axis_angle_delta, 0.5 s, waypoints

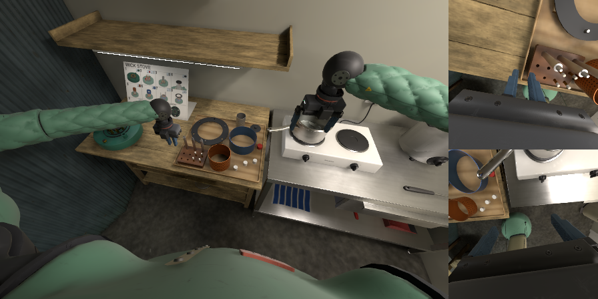R 586 -259 1124, 0 0 -100, 0 -100 0, 110. L 641 310 909, 0 0 -100, -14 -99 0, 21. Base. Camera 137 7 1556, 60 5 -80, 9 -100 0

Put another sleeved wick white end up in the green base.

right position: 0.0 -0.1 0.0
left position: -4.6 -10.7 -2.4; rotation: -0.84 0.52 -0.14 0.2
base: 0.0 0.0 0.0
